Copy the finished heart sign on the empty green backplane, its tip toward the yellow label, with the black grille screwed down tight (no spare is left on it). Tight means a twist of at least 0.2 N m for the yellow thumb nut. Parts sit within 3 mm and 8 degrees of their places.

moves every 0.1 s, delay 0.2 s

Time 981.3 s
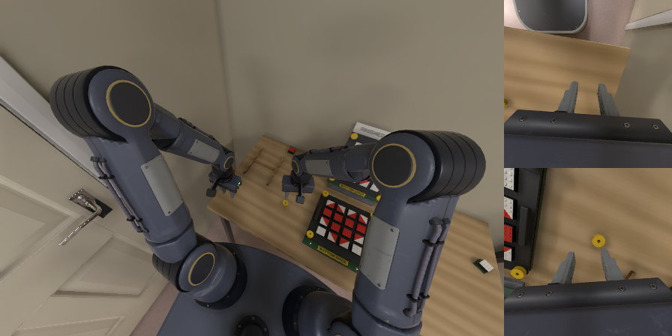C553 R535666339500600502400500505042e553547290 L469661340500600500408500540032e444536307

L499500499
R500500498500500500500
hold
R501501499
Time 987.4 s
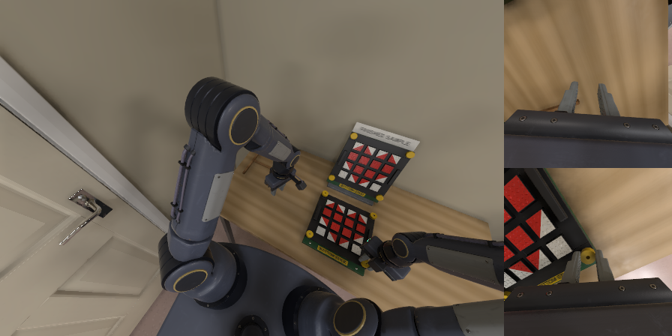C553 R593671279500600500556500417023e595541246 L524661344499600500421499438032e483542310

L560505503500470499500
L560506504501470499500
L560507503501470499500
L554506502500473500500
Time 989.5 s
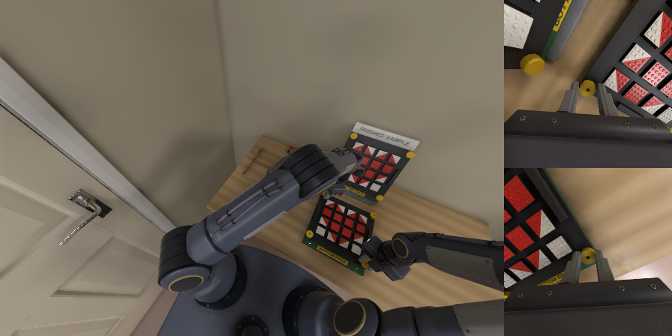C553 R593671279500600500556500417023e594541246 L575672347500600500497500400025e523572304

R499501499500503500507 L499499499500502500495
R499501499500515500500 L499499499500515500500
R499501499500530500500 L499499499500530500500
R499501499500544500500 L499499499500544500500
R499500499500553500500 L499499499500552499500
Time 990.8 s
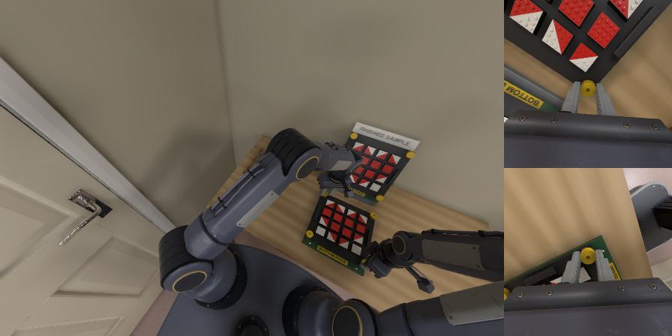C553 R593671278500600500415500447024e588539252 L575672347500600500400500507024e516571316

R499500499499559500500 L499499499499558499500
R499500499500559500500 L499499499500558499500
R499500499500558499500e486499516 L499499499500558499500
R499500499500558500500 L499499499500558500500
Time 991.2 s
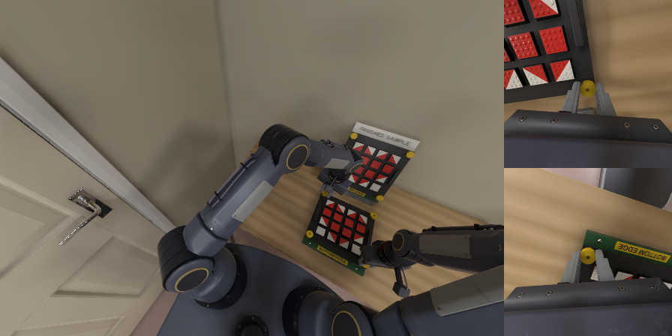C553 R593671278500600500404500527024e584538257 L575672347499600500437500578024e512573322

R499500499500557500500 L499499499500557500500
R499500498500558500500 L499499499499558499500
R499500498500558500500 L499499499499559499500
R499500498499558500500 L499499499500559499500
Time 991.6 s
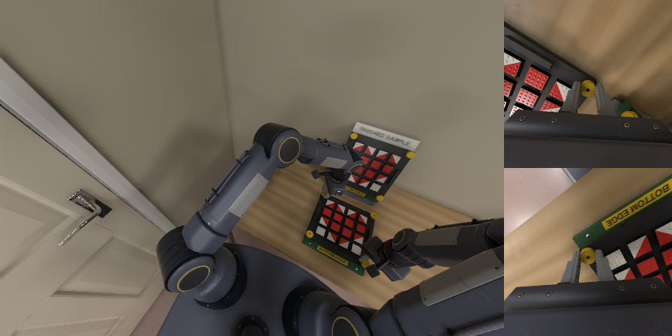C553 R593671278500600500455500589024e579537261 L575672347499600500514500599024e509575327

R499500498499558500500 L499499499500559499500
R499500498499557500500 L499499499500558500500
R499499498499557500500 L499499499500557500500
R499499498499557500500 L499499499500557499500
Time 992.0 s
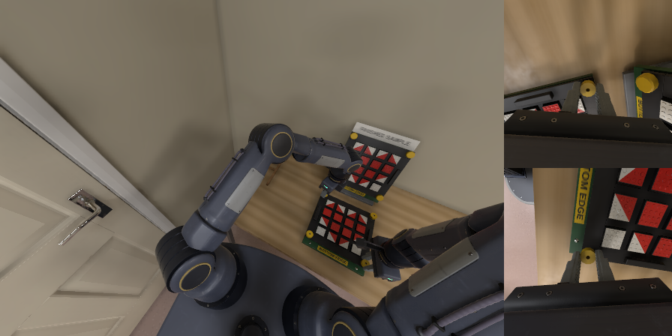C553 R593671278500600501536500593024e574537266 L575672347500600500583500555024e506578331

R499499498499558499500 L499499499500558499500
R499499498499556499500 L499499499500556499500
R499499498499550500500 L499499499500550500500
R499499498500540500515 L499499499500541500515
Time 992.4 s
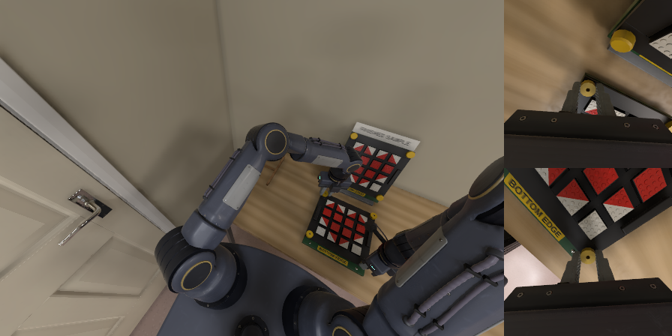C553 R593671278500600500593500538024e568538272 L575672347500600500597500477024e504581335

R499499498500523500508 L499499499500524500508
R499499498499508500500 L499499499500509500500
hold
hold
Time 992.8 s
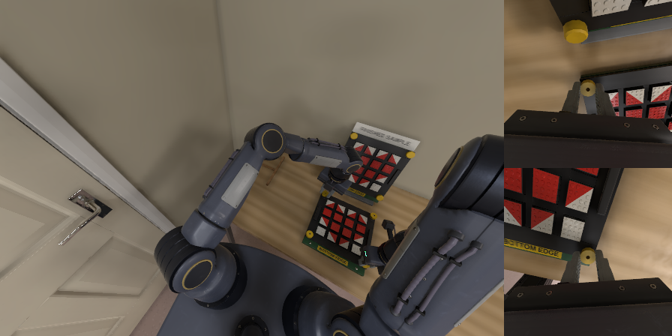C553 R593671278500600501598501482024e563540277 L575672347500600500569500428023e503584337

hold
hold
hold
hold
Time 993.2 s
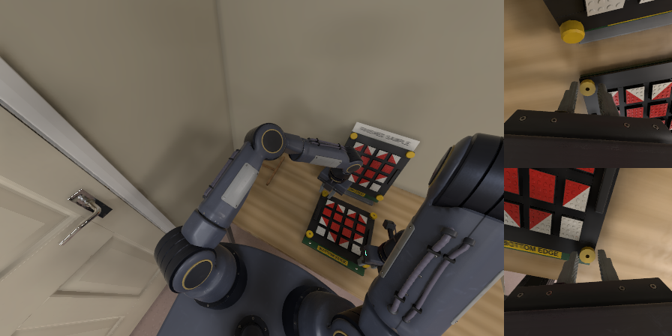C553 R593671278500600500598500480032e562540278 L575672347499600500568500427031e503584337

hold
R498500500 L497499500
R497500500
hold
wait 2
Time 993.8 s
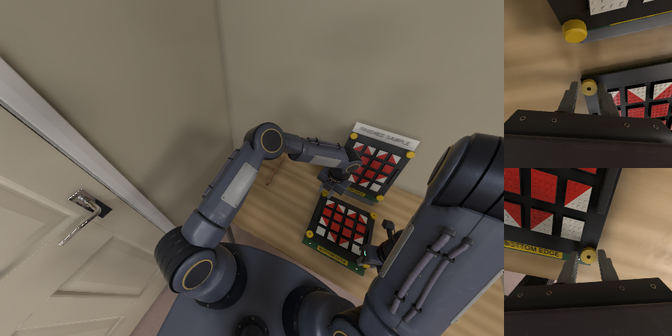C553 R592672278500600500598500481032e562541279 L574672347499600500568500427031e502584337

R499499500500485500500 L499499499500485500500
R499499500500469500500 L499499500500469500500e501499499
R500499499500455500500 L499499499500455500500
R499499499500447500500 L499499500500446500500
R499499499501444500500 L500499499500444500500
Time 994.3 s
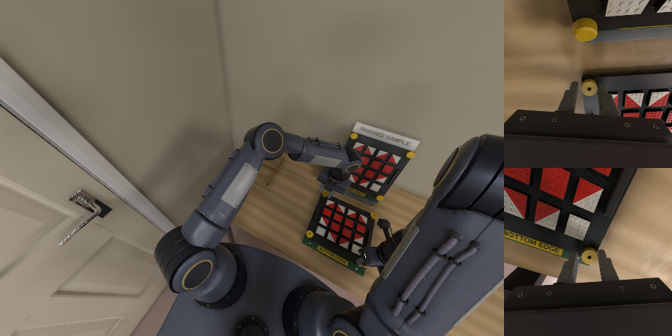C553 R592672278500600500600500501032e564540277 L574672347499600500582500442031e503583337

R499499499501443500500 L500499499500443500500
R499499499500442500500 L499499499500441500500
R499499500500442500500 L499499499500442501500
R499499500500442500500 L499499500500442501500
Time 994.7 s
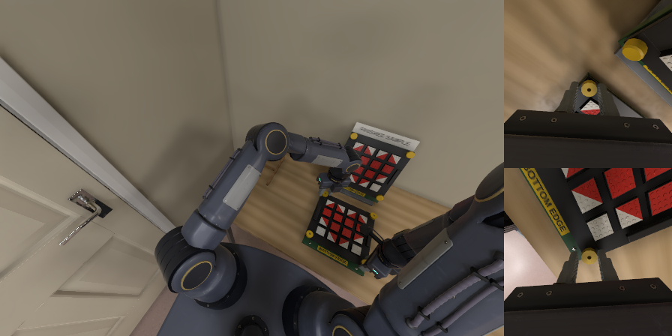C553 R592672278500600500570500571032e571538270 L574672347500600500599500517031e504580334

R500500499500443500500 L499499500500442500500
R499500499500442500500 L499499500500441500500
R499499500500443500500 L499499499500442501500
R499499500500442500500 L499499499500442501500
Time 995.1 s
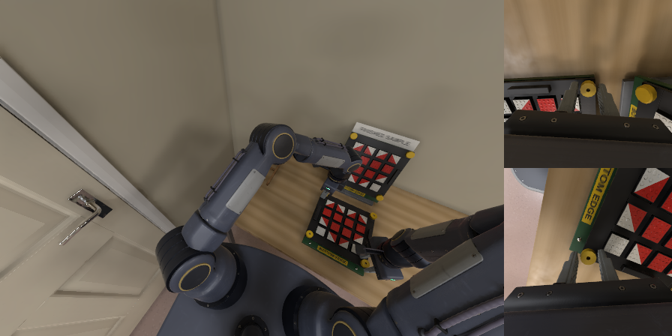C553 R592672278500600500494500600032e576537265 L574672347500600500554500584031e507576330

R499499499499442500500 L498499499500442500500
R499499499500442500500 L498500500500442500500
R499499500500442500500 L499499500500441500500
R499499499500444500500 L499499500500442501500
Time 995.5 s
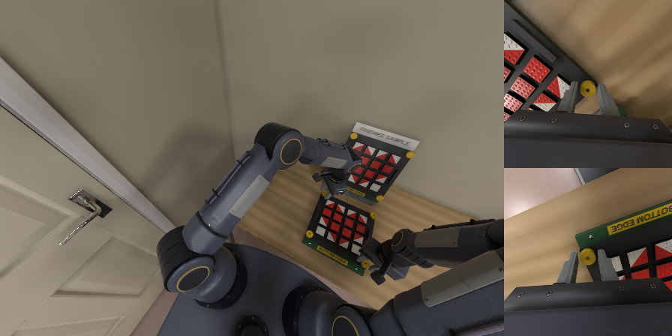C553 R592672278500600500423500564032e581538260 L574672347500600500475500597031e510574325

R499499500500443500500 L499499499500443500500
R498500500500443500500 L499499499500443500500e507499490
R499499500500442500500 L499499499500442500500
R499499499500443500500 L499499500500443500500
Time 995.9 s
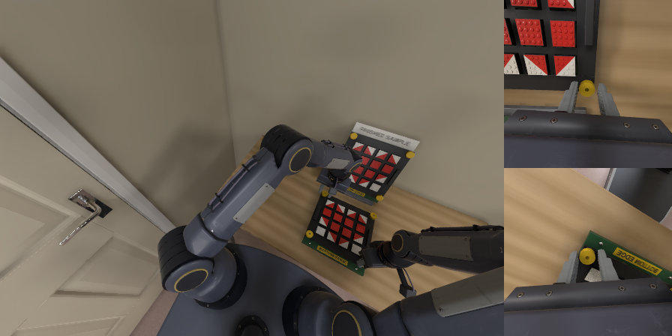C553 R592672278500600500401500486032e585538255 L574672347500600500412500547031e514572319

R499499499500443500500 L499499499500443500500
R498500499500443500500 L499500499500442500500
R499499500500443500500 L499500499500442501500
R499499500500443500500 L499499500500443501500
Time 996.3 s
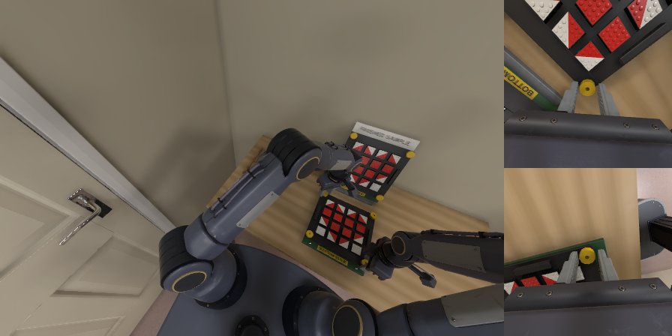C553 R592671278500600500443500418032e590539251 L574671347500600500406500466031e517571314

R499499500501443500500 L499499500500443500500
R499499499500451500500 L499499500500451500500
R499499499500460500489 L498499499500460500489
R499499500500476500500 L499499499500476500500
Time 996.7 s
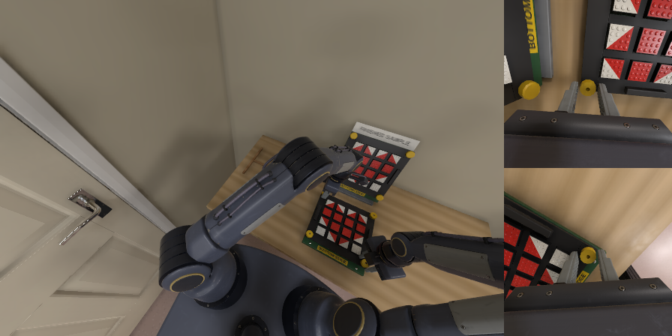C553 R592671279500600500521500402032e593541247 L574671347500600500460500408031e520571308

hold
hold
hold
hold
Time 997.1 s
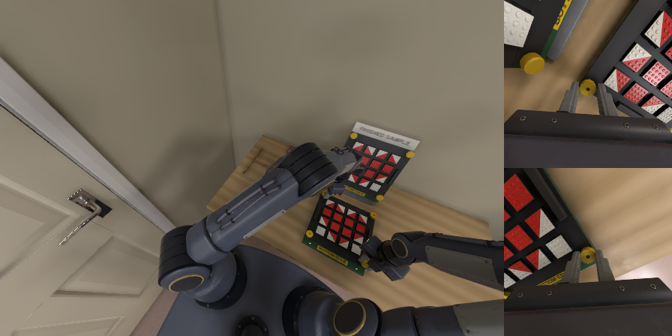C553 R592671278500600500556500417024e594541246 L574671347500600500497500400024e522572305

R498500500500502500500 L499499500500503500497
R498500500500515500500 L499499499500515500497
R498500500500530500500 L499499499500530499497
R499500500500544500500 L499499499500544499500
R499500500500553500500 L499499499500553499500
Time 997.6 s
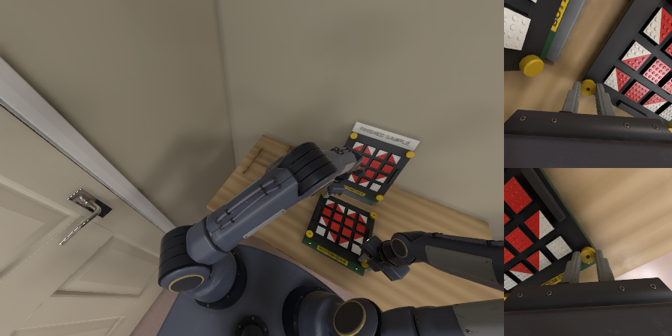C553 R592671279500600500549500413024e594541246 L574671347499600500489500401023e522572306

R499500499500557499500 L499499499500556500500
R499500499500558499500 L498499499500557500500
R499500499500557500500e491496513 L498499499500557499500
R499500499500558500500 L498499499500558499500
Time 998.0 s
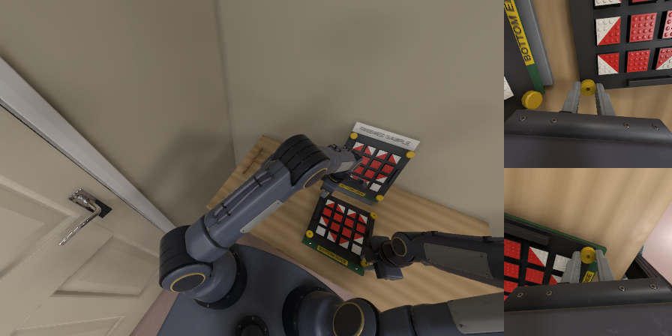C553 R592671279500600500481500402024e591540249 L574671347500600500427500432023e519571311

R498500499500558500500 L498499499500558500500
R498500498500559500500 L498499499500558500500
R498500498500558500500 L498499499499558500500
R498500498499558500500 L497499499499559500497
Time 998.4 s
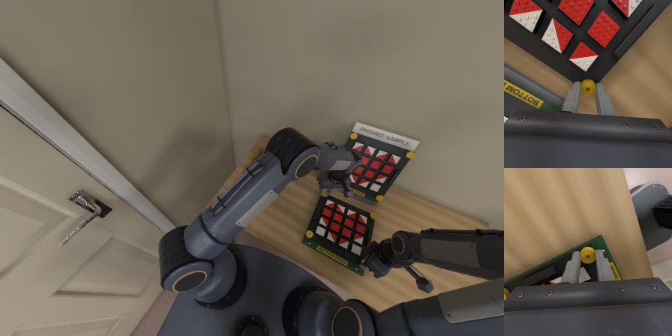C553 R592672279500600500415500448024e587539253 L574672347500600500400500507023e515571316

R498500498499557500500 L497499499500558500500
R497500498499558500500 L497499499500557500500
R497500498499559500500 L497499499500558500500
R497500498500558500500 L497499499500558500497
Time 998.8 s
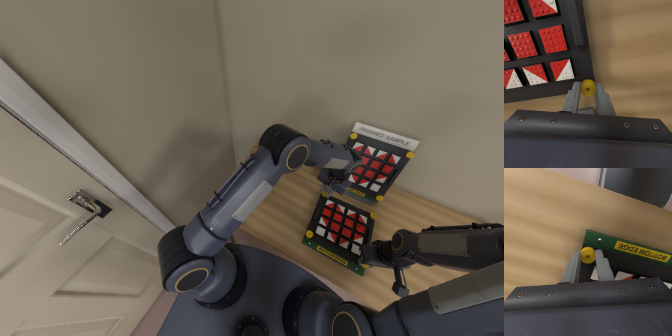C553 R592672279500600500404500526024e583538257 L574672347500600500437500578023e512573322

R497500498500557500500 L497499499500557500497
R497500498500558500500 L497499499500558500497
R497500498499558500500 L497499499500559500497
R496500498500559500500 L497499500500559500500
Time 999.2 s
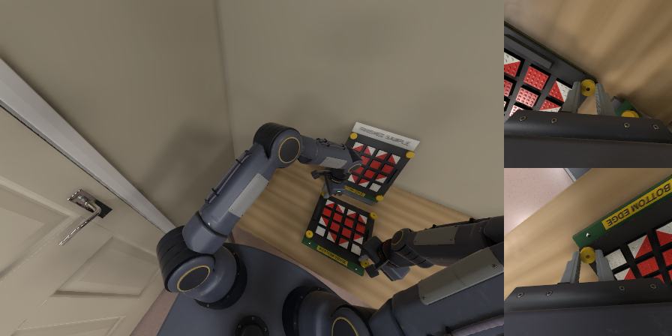C553 R593672279500600500454500589024e578537262 L574672347500600500514500599023e508575327

R496499499500559500500 L497499500500558500500
R496499499500557501500 L497499500500557500500
R496499499500557501500 L497499500500558500500
R497499499500557501500 L497499500500557500500e493512512
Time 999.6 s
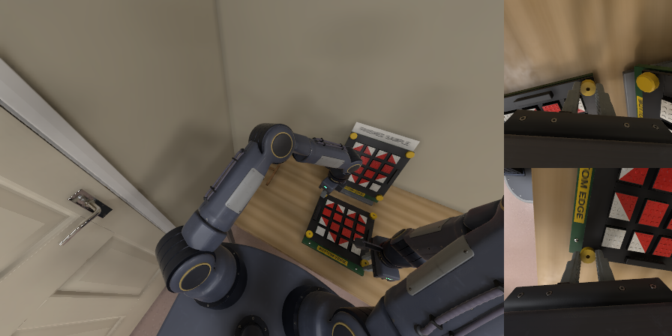C553 R593672278501600500536500593024e573538268 L574672347500600500583500556023e506578331

R497499500500557500500 L497499500500557500500
R497499500500557500500 L497499500500557499500
R497499500500549500500 L497499500500550499500
R497499500500541500515 L498499500500541500514
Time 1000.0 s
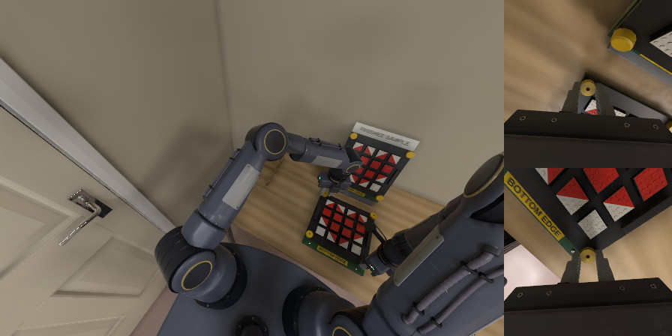C553 R592672278500600500593500537024e567539274 L574672347500600500597500477023e503582336

R498499500500523500508 L498499500499523500508
hold
R498499500 L498500499500501500500
hold
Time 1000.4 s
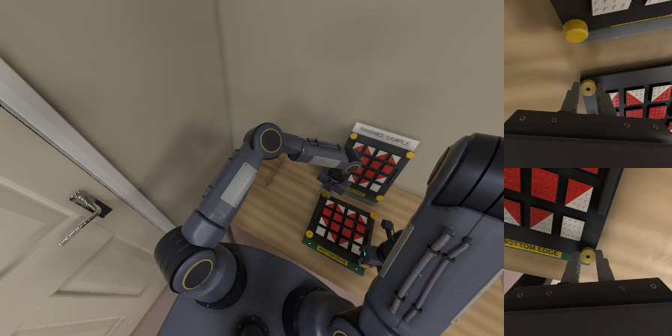C553 R592672278500600500598500481025e562541279 L574672347500600500569500428033e502584338

hold
hold
hold
R499500499500485500500 L499499500500485500500
R499500499500469500500 L499499500500469500500
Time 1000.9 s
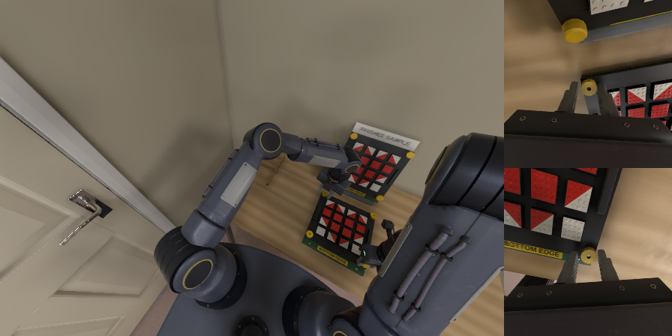C553 R592672278500600500598500481032e562541279 L574672347500600500569500427031e502584338

R499499499501455500500 L499499499500455500500
R499499499501447500500 L499499499500447500500
R499499499500442500500 L499499500500442501500
R499499500500442500500 L500499500500442501500
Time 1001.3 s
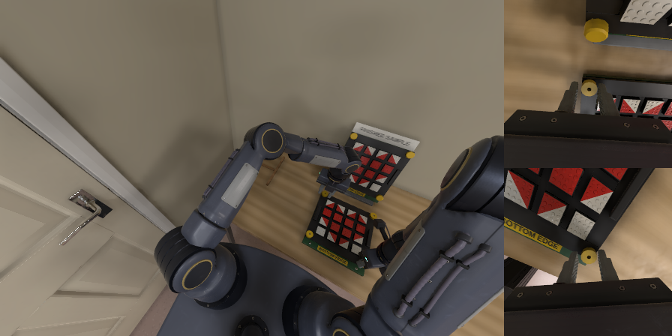C553 R592672278500600500598500518032e566539275 L574672347500600500590500457031e503583336

R499499500500442500500 L499499500500441500500
R499499500500442500500 L499499499500441500500
R499499499500442500500 L499499499500441500500e505494492
R499499499500443500500 L499499499500442501500
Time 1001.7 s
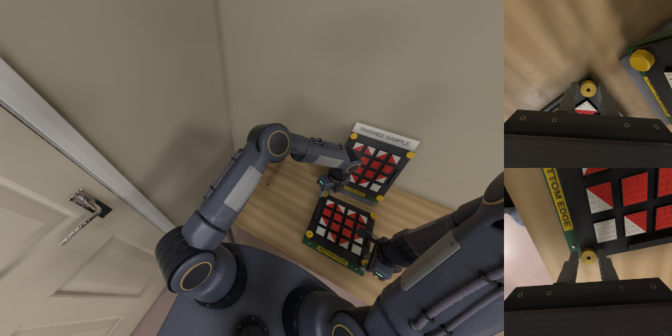C553 R592672278500600500554500584032e572538269 L574672347500600500593500537031e505579333

R499500499500442500500 L499499499500442501500
R499500500499442500500 L499499499500442500500
R499499500500442500500 L499499500500442500500
R499499500500443500500 L498499500500442500500
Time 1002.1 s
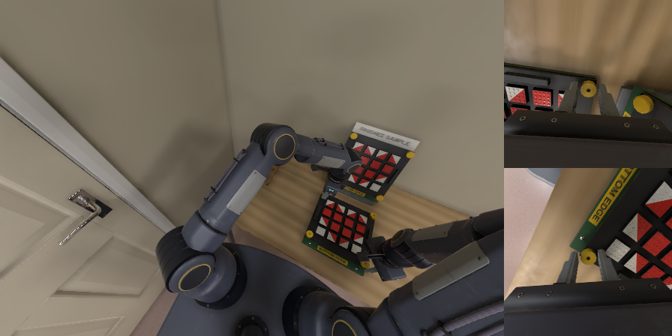C553 R592672278500600500474500597032e577538264 L574672347500600500536500593031e508576329

R499499499500443500500 L499499499500442500500
R499499499500442500500 L499499499500441501500
R499499499500442500500 L499499500500441501500
R499499499500442500500 L499499500500442500500
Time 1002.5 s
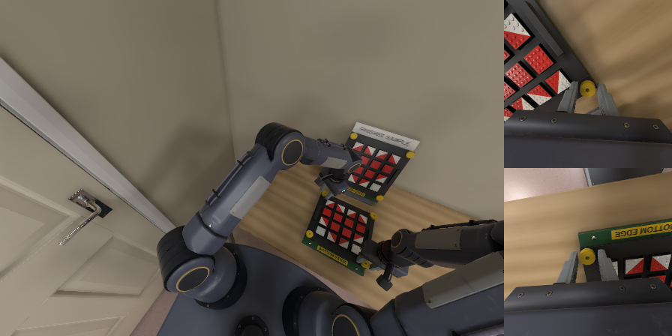C553 R592672278500600500412500547032e582538259 L574672347500600500456500590031e511573324

R499499500500442500500 L499499499500442500500
R499499500500442500500 L499499499500442500500
R499500500500442500500 L499499499500442500500
R499500500500442500500 L498500500500442500500
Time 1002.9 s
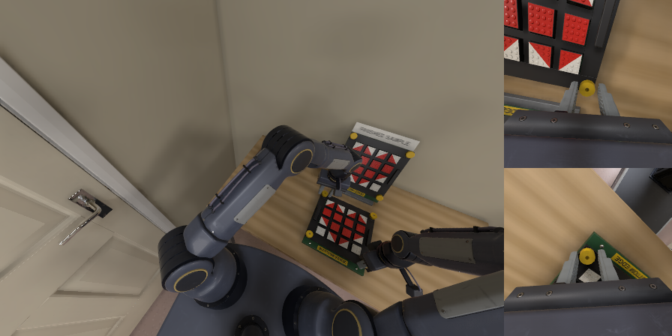C553 R592672278500600500406500467032e587539254 L574672347500600500404500528031e514572318

R498499499500442500500 L498500500500441500500
R499499499500442500500 L499499499500442500500
R499499499500443500500 L499499499500443500500
R499499500500443500500 L499499500500443500500
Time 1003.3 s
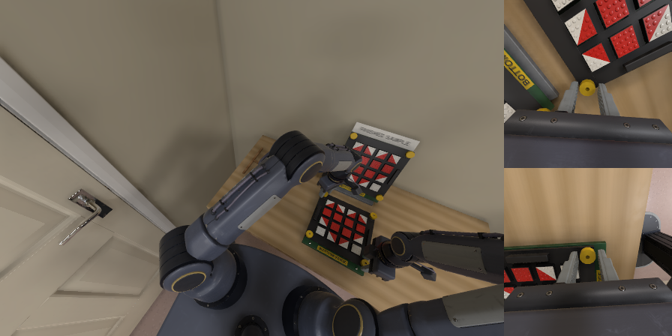C553 R592672279500600500461500408032e591540250 L574672347500600500415500448031e518571312

R498499500501450500500 L499499500500449500500
R499499500500461500489 L499499499500461500489
R499499499500476500500 L499499499500477500500
L499499500500492500500
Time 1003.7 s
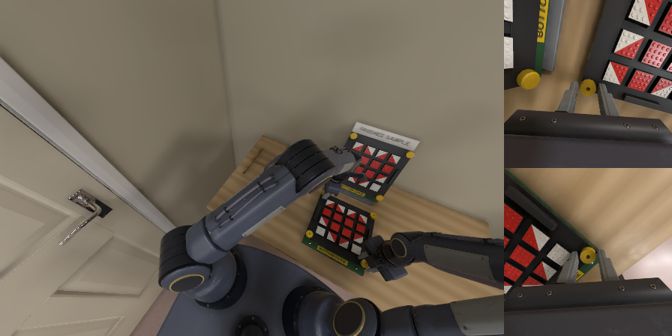C553 R592672278500600500537500407032e594541247 L574672347500600500476500403031e521571306

L499499500
L499499499500500500500
hold
R498500500500503500500 L499499499500502500497
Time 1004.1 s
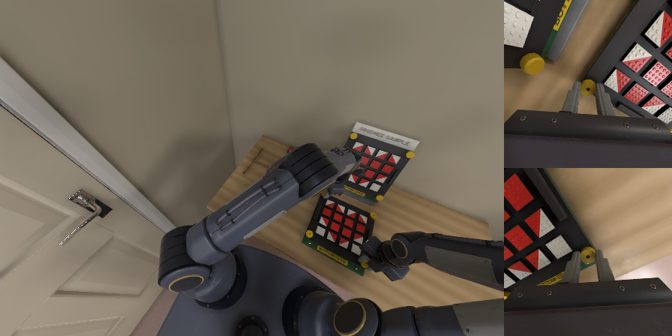C553 R592672278500600500556500417024e595542246 L574672347500600500497500400023e522572305

R498500500500515500500 L499499499500515500497e496500508
R499500500500530500500 L499499499500530500497
R499500500500544500500 L499499499500544500500
R499500500500553500500 L499499499500553499497
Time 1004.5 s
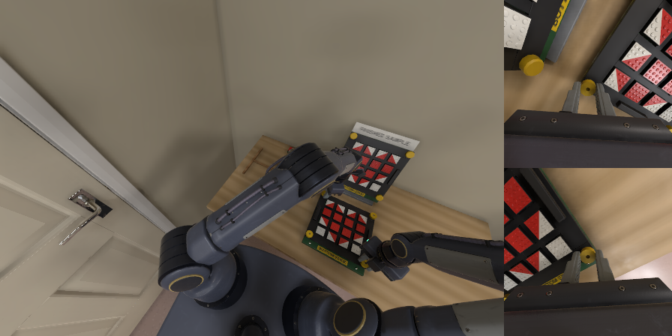C553 R592672278500600500549500413024e594542247 L574672347500600500489500401023e522572306

R499500500500558499500 L499499499500558499500
R499500499500559499500 L498499499499559499500
R499500499500559500500 L498499499499558500500
R499500499500557500500 L498499499500557500500
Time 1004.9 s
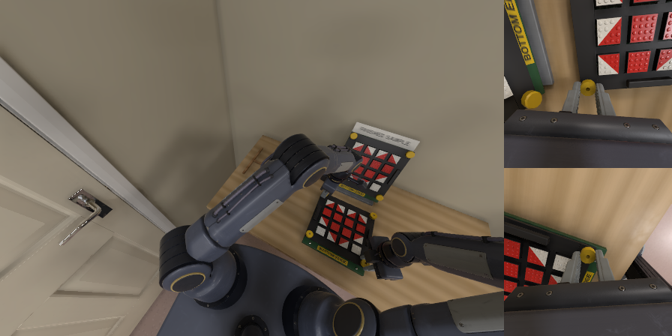C553 R592672279500600500482500402024e592540249 L574672347500600500428500431023e519571311

R498500498500558500500 L498499499500558500500
R498500498500558500500 L498499499500558500500
R498500498499558500500 L498499499500558500497
R498500498499558500500 L498499499499557500497
